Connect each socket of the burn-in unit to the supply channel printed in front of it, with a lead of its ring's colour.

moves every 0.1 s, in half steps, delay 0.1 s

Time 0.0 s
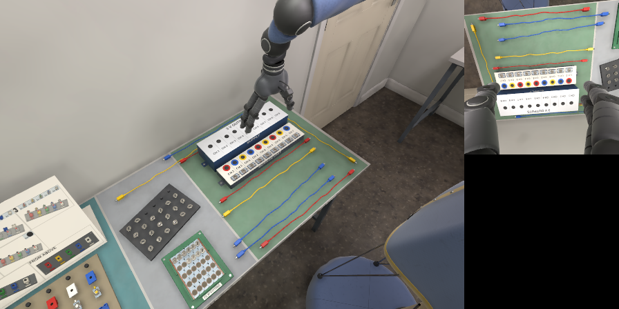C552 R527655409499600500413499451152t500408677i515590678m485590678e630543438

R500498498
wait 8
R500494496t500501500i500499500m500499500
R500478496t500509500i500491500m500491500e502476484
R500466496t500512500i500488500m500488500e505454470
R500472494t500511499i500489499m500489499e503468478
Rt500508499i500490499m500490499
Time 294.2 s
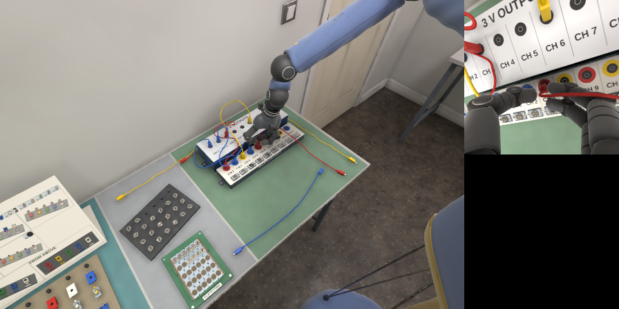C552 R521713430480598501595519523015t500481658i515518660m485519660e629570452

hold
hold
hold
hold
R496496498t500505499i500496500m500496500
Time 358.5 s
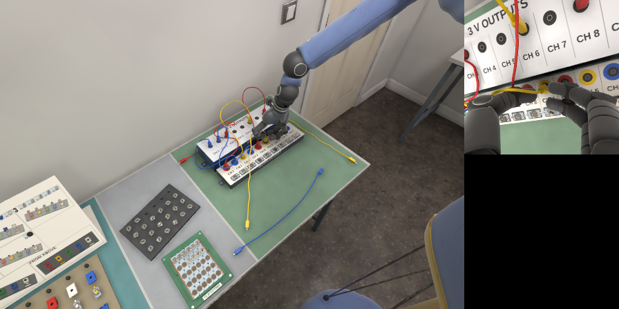C552 R530713437478598503594520527016t500481658i515519660m485519660e637566452

Rt500499501
R500496498
R502496498500500498500t500498501
hold
hold
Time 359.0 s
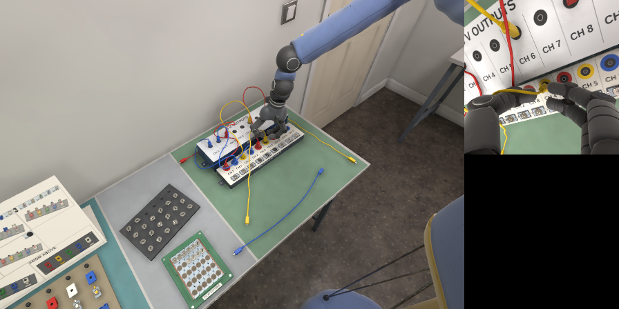C552 R530712437482598497597518517016t500481658i515518660m485519660e635566452

R496498498t500504501i500495500m500495500
R494498498t500505500
R496498498t500505500i500495500m500495500
Rt500504500i500495500m500495500
Rt500503500i500495500m500495500
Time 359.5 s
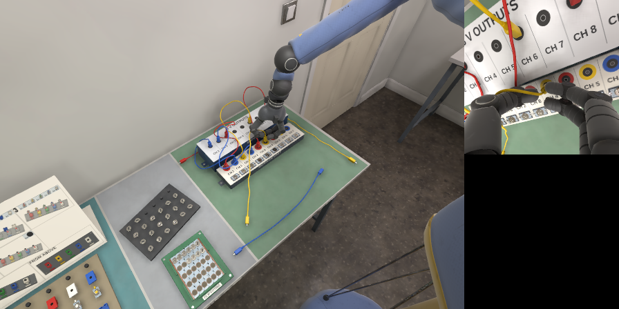C552 R529712437483598497597517517007t500485659i515514660m485514660e634567452

R502498498t500504500i500495500m500495500
Rt500504500i500494500m500495500
R502500496t500504500i500494500m500495500
Rt500504500i500494500m500495500
Rt500505500m500495500
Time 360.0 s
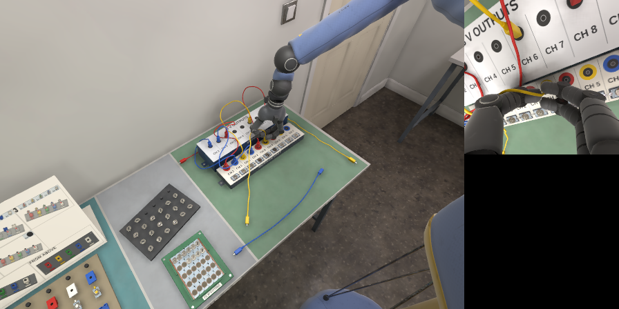C552 R529713437483598497597517517000t500489659i515507661m485507661e633567452

R502500498i500497499
R502502498t500505499
R504506498t500507494i500493495m500493495
R504510498t500514489i500487492m500486491
R504514496t500519485i500483489m500482488
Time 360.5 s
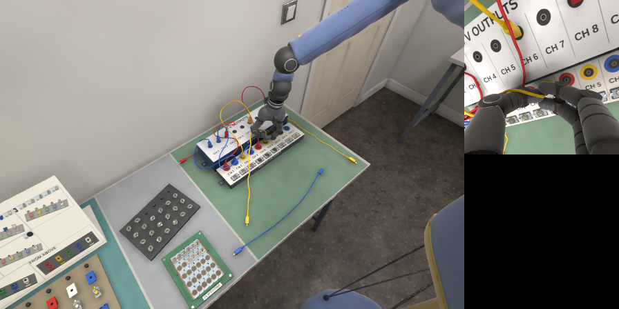C552 R528713437483598497597518517000t500493659i515503660m485504661e633567452

R504518496i500486491
R504522498t500516490i500488492
R506526498
R506530498
R506528498
